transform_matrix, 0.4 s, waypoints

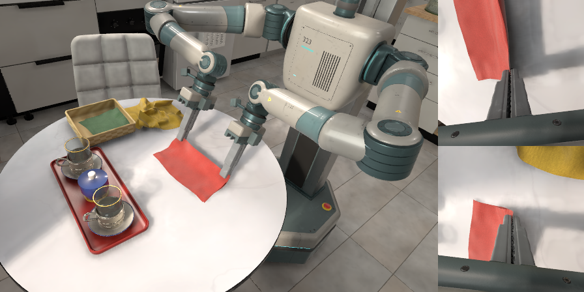R 556 -181 770, 42 -1 -91, -91 0 -42, 2. L 557 31 770, 43 0 -90, -90 0 -43, 2. Camera 1058 428 1409, -58 -50 -64, -72 69 11
right matrix: -0.007 -0.905 0.425 0.556 -1.000 0.004 -0.008 -0.181 0.005 -0.425 -0.905 0.770; gripper: 0.002
left matrix: 0.002 -0.903 0.429 0.557 -1.000 -0.002 0.000 0.031 0.001 -0.429 -0.903 0.770; gripper: 0.002

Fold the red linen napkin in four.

right matrix: -0.007 -0.886 0.463 0.544 -1.000 0.007 -0.003 -0.180 0.000 -0.463 -0.886 0.764; gripper: 0.000
left matrix: 0.002 -0.883 0.470 0.545 -1.000 -0.004 -0.003 0.031 0.004 -0.470 -0.883 0.762; gripper: 0.005
